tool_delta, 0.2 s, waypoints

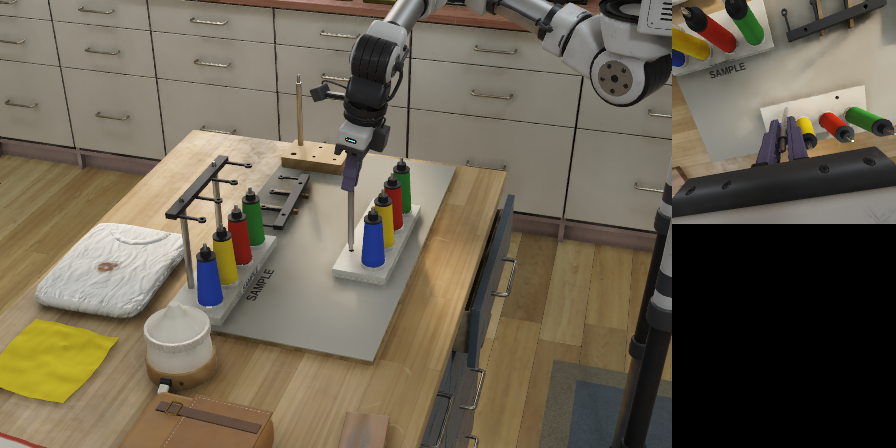R 16 733 1332, -17 98 6, 31 0 95, 10. Base. Camera 897, -1 52 85, 100 1 0

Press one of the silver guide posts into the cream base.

R498500509499500501490 B500500501
